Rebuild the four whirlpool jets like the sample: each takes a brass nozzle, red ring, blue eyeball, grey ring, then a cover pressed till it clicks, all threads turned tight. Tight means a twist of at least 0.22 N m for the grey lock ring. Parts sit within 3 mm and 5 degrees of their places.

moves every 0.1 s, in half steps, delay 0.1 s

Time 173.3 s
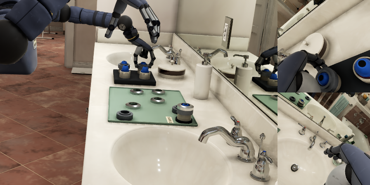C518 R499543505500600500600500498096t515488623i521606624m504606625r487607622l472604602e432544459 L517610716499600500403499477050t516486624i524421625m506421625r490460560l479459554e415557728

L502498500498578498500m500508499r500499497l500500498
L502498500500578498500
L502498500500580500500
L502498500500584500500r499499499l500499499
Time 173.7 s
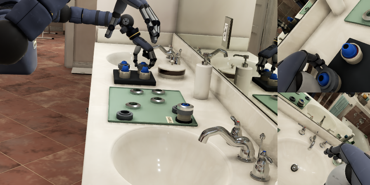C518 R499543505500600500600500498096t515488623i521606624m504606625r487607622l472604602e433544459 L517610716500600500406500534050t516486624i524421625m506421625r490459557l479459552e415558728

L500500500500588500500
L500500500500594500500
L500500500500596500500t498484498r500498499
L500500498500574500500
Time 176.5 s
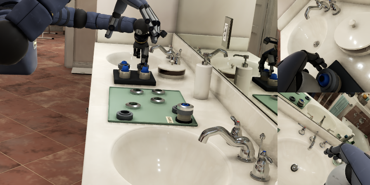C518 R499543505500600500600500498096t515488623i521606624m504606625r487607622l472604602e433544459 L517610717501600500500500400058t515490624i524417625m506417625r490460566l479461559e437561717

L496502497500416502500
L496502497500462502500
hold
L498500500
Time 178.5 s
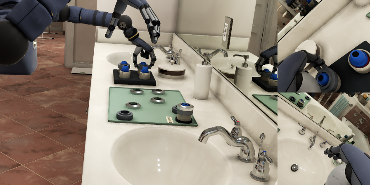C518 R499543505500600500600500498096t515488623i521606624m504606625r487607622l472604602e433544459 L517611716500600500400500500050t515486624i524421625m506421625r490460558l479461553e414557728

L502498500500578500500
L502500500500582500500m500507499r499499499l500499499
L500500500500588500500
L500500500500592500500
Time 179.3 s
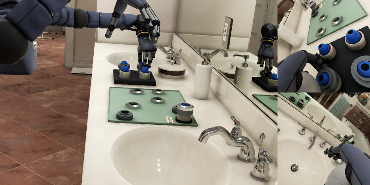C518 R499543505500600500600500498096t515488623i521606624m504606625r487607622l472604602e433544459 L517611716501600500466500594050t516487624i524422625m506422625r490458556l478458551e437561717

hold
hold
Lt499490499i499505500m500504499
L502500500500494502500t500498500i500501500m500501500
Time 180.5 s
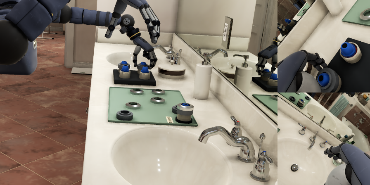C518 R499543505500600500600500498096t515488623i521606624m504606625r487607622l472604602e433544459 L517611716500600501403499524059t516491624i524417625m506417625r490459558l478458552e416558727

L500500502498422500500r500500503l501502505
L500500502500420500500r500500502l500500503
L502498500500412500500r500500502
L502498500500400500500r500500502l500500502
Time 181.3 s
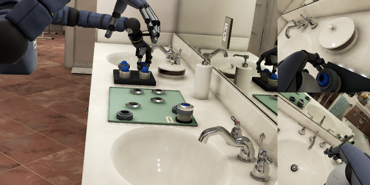C518 R499543505500600500600500498096t515488623i521606624m504606625r487607622l472604602e433544459 L517611717501600500459500409059t515490624i524417625m506417625r490459565l479461559e427560722

L498500500500388502500
L498502500500388502500
L498502498500412502500
L499502496499456504500
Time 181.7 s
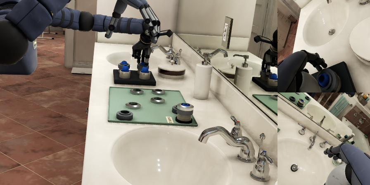C518 R499543505500600500600500498096t515488623i521606624m504606625r487607622l472604602e433544459 L517611717501600500537500407059t515490624i524417625m506417625r490459566l479461560e445563710

L498500498500488502500
hold
hold
hold
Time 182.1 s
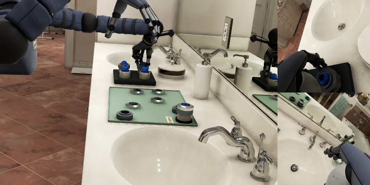C518 R499543505500600500600500498096t515488623i521606624m504606625r487607622l472604602e433544459 L517611717500600500547500412059t515490624i524417625m506417625r490459566l479461560e449564706

Lt500496500i499505500m500504500
L500500500500508500500t500495500m500505500
L500500502500546500500t500495500i500505500m500505500e471488532
L500500502500588500500t499500500i500501500m500501500
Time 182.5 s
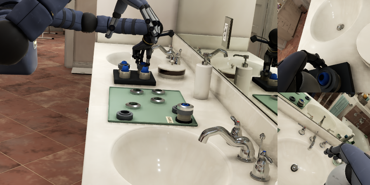C518 R499543505500600500600500498096t515488623i521606624m504606625r487607622l472604602e433544459 L517611717500600500542500409053t515488625i523420625m506419625r490459566l479461560e449564706

L500500500500608500500t500495500i500502500m500502500
L498500500498612500500t500488499i499504500m500504499r500500497l500500498
L500500500498612500500t500484498i499506499m500506498l501500497
L500500500500612500500i499507499m500507498r500500497e412482548
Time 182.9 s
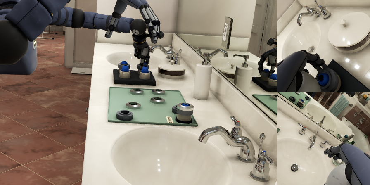C518 R499543505500600500600500498096t515488623i521606624m504606625r487607622l472604602e433544459 L517611716499600500465500406051t516487625i523421625m506420625r490459564l479461559e434561719

L500500502500610500500t500485498i500508499m500508499r500500497l501499497
L500500502498608500500r500500497
L500500502498598498500t499485498l500500498e451484519
L500500502498586498500r500500497l500500498
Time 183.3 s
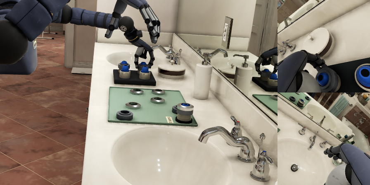C518 R499543505500600500600500498096t515488623i521606624m504606625r487607622l472604602e433544459 L517611716499600500408499461050t516486625i524421625m506421625r490459561l479460555e418558727

L500500502498580500500
L502500502498578500500m500508498r500499497l500499498
L502500502498578500500
L502500502498580500500
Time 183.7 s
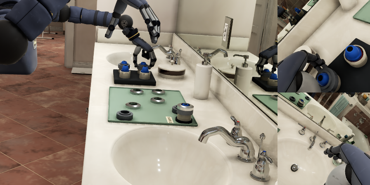C518 R499543505500600500600500498096t515488623i521606624m504606625r487607622l472604602e432544459 L517611716499600500402499519050t516486625i524422625m506421625r490459558l479460553e414557728

L502498502498584500500r499499499l500499499
L502498500498586500500
L502498500498564498500
Lr500499499l500499499
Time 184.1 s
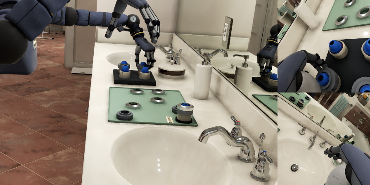C518 R499543505500600500600500498096t515488623i521606624m504606625r487607622l472604602e432544459 L517611716500600500430500571050t516487625i524422625m506421625r490458557l478459552e424561724

L502498500500506500500
hold
Lt499486498i499506499m500506499
Lt499494500i500503500m500503500
L502498500500498502500t500501500i500499500m500499500
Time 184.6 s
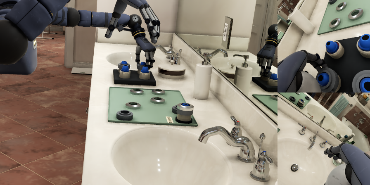C518 R499543505500600500600500498096t515488623i521606624m504606625r487607622l472604602e433544459 L517611716500600500435500576050t516487625i524422625m506421625r490457556l478458551e427561723

L502498500500472502500t500502500i500498500m500498500
L502500500500438500500t500503500i500497500m500497500
L498500500500418500500t500502500i500497500m500497500
L498498500500416500500
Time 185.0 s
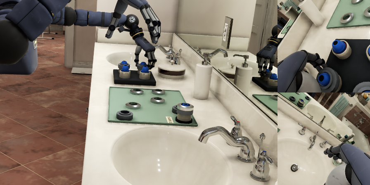C518 R499543505500600500600500498096t515488623i521606624m504606625r487607622l472604602e433544459 L517611717499600500415499553056t516490625i524419625m506419625r490457556l478458551e422561725

L500498498500420498500i500498500r500501502l500501502
L502500498500422500500t499500500m500499500r500503503l500501503
L500502500498420500500t499499500r500502506l501502505
L500500502500418500500i499500500r500501504l501503504
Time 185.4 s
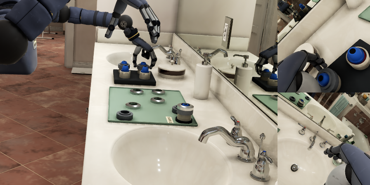C518 R499543505500600500600500498096t515488623i521606624m504606625r487607622l472604602e433544459 L517611716499600500400499497059t516491625i524417625m506417625r490459558l478459553e414558728

L500500502500412500500l501502503
L502498500500402500500r500500502l500501504
L502500500500394500500r500500502e564508475
L502500500502388500500r500500502l500500502
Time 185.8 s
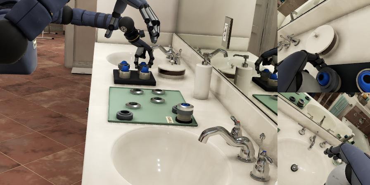C518 R499543505500600500600500498096t515488623i521606624m504606625r487607622l472604602e433544459 L517611716500600499424499435058t515490625i523417625m506417625r490460563l478461558e419559726

L502500502502386500500r500500502
L500500500500386502500r500500502
L498500500500406502500r500500502e576508448
L498500498500450502500
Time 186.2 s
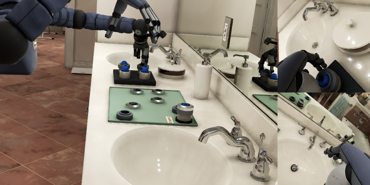C518 R499543505500600500600500498096t515488623i521606624m504606625r487607622l472604602e433544459 L517611717501600500495500400058t515490625i523417625m506417625r490460565l478461559e436562717

hold
L496500499500498502500
hold
hold
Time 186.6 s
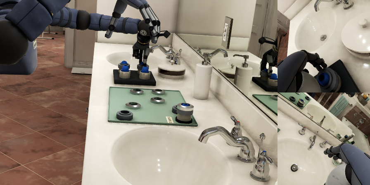C518 R499543505500600500600500498096t515488623i521606624m504606625r487607622l472604602e433544459 L517611717500600500509500400058t515490625i523417625m506417625r490460566l478461559e441562713

Lt500496500i500505500m500505500
L500500500500504500500
L500500500500516500500t500496500i500505500m500505500
L500500500500530500500t500500499i501500500m500501500
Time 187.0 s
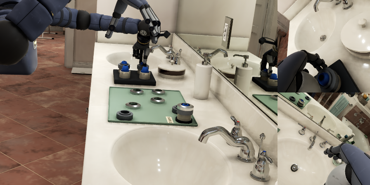C518 R499543505500600500600500498096t515488623i521606624m504606625r487607622l472604602e433544459 L517611717500600500506500400053t515488625i523420625m506420626r490460566l478461559e441562714

L500500500500536500500t500490499i500504500m500505499r500500499
L500500500500538500500t501479497i499509499m500510498r500500497l501499498
L500500500500538500500t501472495i499513498m500513497l501499497
L500500500500538500500r500500497
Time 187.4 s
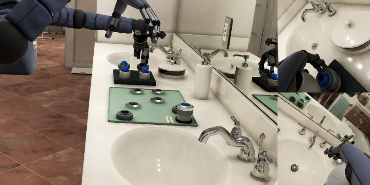C518 R499543505500600500600500498096t515488623i521606624m504606625r487607622l472604602e433544459 L517611717500600500480500402050t516486624i524422625m506421625r490460564l479461558e436562717

L500500500500538500500t501471494i499515498m500515496r500500497l501500498
L500500500498538500500r500500497l500500498
L500500500498538500500r500500497l500500498e469490518
L500500500500538500500r500500497l500500498
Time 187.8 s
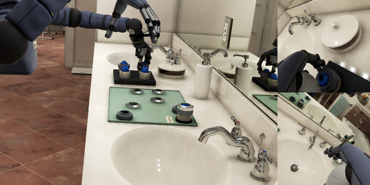C518 R499543505500600500600500498096t515488623i521606624m504606625r487607622l472604602e433544459 L517611717500600500453500412049t516486624i524422626m506421625r490460561l479460555e429561721

L500500500500538500500
L500500500500538500500r500499498l500499498
L500500500500538500500
L500500500500538500500
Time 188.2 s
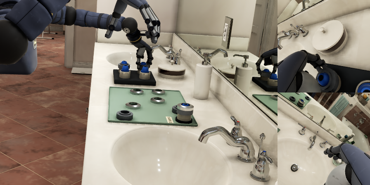C518 R499543505500600500600500498096t515488623i521606624m504606625r487607622l472604602e433544459 L517611717499600500430500428049t516486625i524423626m506422625r490460558l479460553e423560724

L500500500498538500500r500499499l500499499
L500500500498538498500
L500500500500538498500
L500500500500538500500t500471493r499499499l500499499
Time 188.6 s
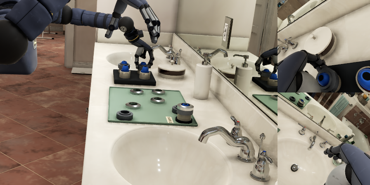C518 R499543505500600500600500498096t515488623i521606624m504606625r487607622l472604602e433544459 L517611717500600500413500451049t517486625i524423626m506422625r490459557l478459552e418559726

L500500500500538500500
L500500500500538500500
L500500500500538500500t497471493r500499499
L500500498500540500500e494492503
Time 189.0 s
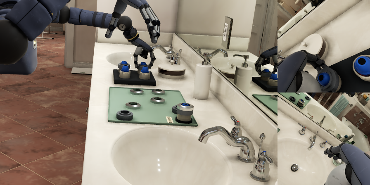C518 R499543505500600500600500498096t515488623i521606624m504606625r487607622l472604602e433544459 L517611717500600500403500476049t519486624i524422626m506422625r490458556l478458551e415559728

L500500498500540500500
L500498498500538500500t494472493
L500498498500530500500
L500500498500520500500
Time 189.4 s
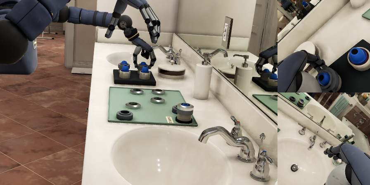C518 R499543505500600500600500498096t515488623i521606624m504606625r487607622l472604602e433544459 L517611717500600500400500502049t520486624i523422626m506423625r490457556l478458551e414558728

L500500500500492500500t491472494m501512497
L500500500500486500500
Lt490472494
L500500502
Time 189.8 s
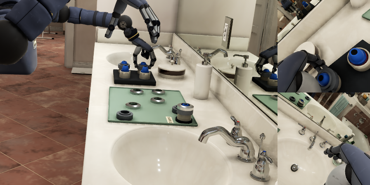C518 R499543505500600500600500498096t515488623i521606624m504606625r487607622l472604602e433544459 L517611716500600500400500499049t518486624i524422626m506422625r490457556l478458551e414558728

hold
Lt495485498i500507499m500506499
Lt501500500i500500501m500501500
L500500502500504500500t500501500i500498500m500499500
Lt499502500i500497500m500497500
L498500500500504500500t498503500i500496500m500496500
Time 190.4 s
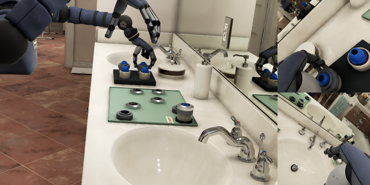C518 R499543505500600500600500498096t515488623i521606624m504606625r487607622l472604602e433544459 L517611717500600500400500501053t520489625i524421626m506421626r490457556l478458551e414558728

Lt498507500i500493500m500492500r500501502l500501501
Lt497505500m500494500r500502506l501502505
L500500500500502500500t497502500r500501504l500502503
L501490496m501499500r500503504l501502505
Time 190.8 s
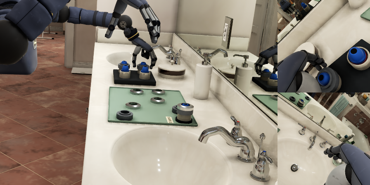C518 R499543505500600500600500498096t515488623i521606624m504606625r487607622l472604602e433544459 L517611717500600500400500502065t517494625i524414626m506414626r490459559l478459554e414558728

L499474490r500501505l500500503
L496460471
L492456442500502500500l500500502
L488464413500504502500r500500502
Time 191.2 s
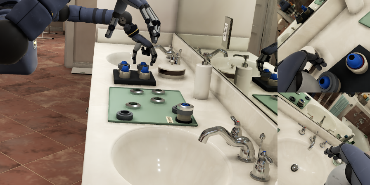C518 R499543505500600500600500498096t515488623i521606624m504606625r487607622l472604602e433544459 L516605712500600500400500503065t515493625i524413626m507414626r490460564l478460557e414557728

L485476393500504502500r500500501
L484486383500504500500l501500501
L483496378500504500500e527498492
L483502376498504500500
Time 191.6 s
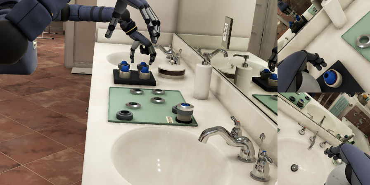C518 R499543505500600500600500498096t515488623i521606624m504606625r487607622l472604602e433544459 L513600689500600500400500506065t515493625i524413626m507414626r490460566l478460559e416556727

L483506378500504500500l500501501
L482512380500504502500
L483514378500504502500
L483514378500504500500e566512463
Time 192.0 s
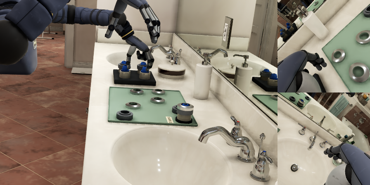C518 R499543505500600500600500498096t515488623i521606624m504606625r487607622l472604602e433544459 L510602663500600500400500509065t515493625i524413626m507414626r490460566l479461560e426558723

L482514380500504500500
L482514380498504500500
L483518378498504500500
L482518380500504500500
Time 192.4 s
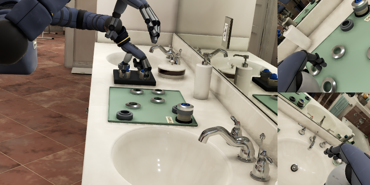C518 R499543505500600500600500498096t515488623i521606624m504606625r487607622l472604602e433544459 L506605637500600500401500511065t515493625i524413626m507414626r490460566l478461560e441562713

L482518380500506500500e570518421
L482518380e567516412
L482518380500504500500e562516404
L482518380500504500500
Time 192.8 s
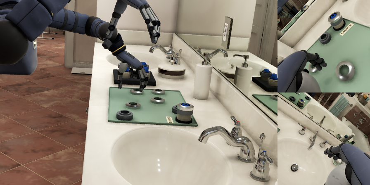C518 R499543505500600500600500498096t515488623i521606624m504606625r487607622l472604602e433544459 L502609611500600500401500514065t515493625i524413626m507414626r490460566l478461560e457566696

L484516381500504500500
L484516385500504500500
L484516395500504500500e527510405
L486514413
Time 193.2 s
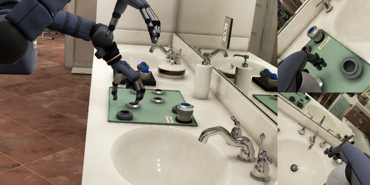C518 R499543505500600500600500498096t515488623i521606624m504606625r487607622l472604602e433544459 L499613585499600501402499518065t515493625i524413626m507414626r490460566l478461560e467570673

L491510436498502500500
L493508461498502500500
L496504485
hold
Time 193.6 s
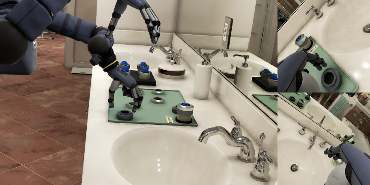C518 R499543505500600500600500498096t515488623i521606624m504606625r487607622l472604602e433544459 L497615573499600500402499519065t515493625i524413626m507414626r490460566l478461560e469572660

L500500502
hold
L504502499
L510508499
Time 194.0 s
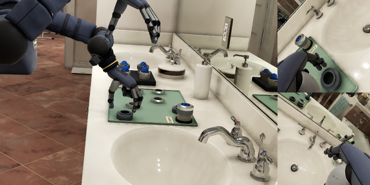C518 R499543505500600500600500498096t515488623i521606624m504606625r487607622l472604602e433544459 L497615573500600500402500519065t515493625i524413626m507414626r490460566l478461560e469572659

L510514499
L502522500
L498524500500498500500
L502520500
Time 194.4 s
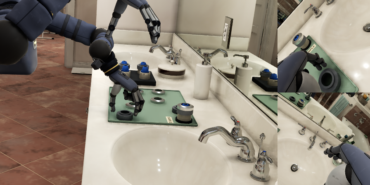C518 R499543505500600500600500498096t515488623i521606624m504606625r487607622l472604602e433544459 L498619573499600500402499519065t515493625i524413626m507414626r490460566l478461560e469574659

L504512501
L502506500
hold
hold
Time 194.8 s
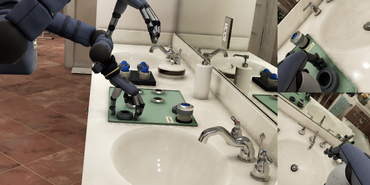C518 R499543505500600500600500498096t515488623i521606624m504606625r487607622l472604602e433544459 L499621573499600500402499518065t515493625i524413626m507414626r490460566l478461560e468575659

hold
hold
L498498500
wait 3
Lt500496500i500502500m500505500
hold
Lt500496500m500505500
Lt499496500i500503500m500505500
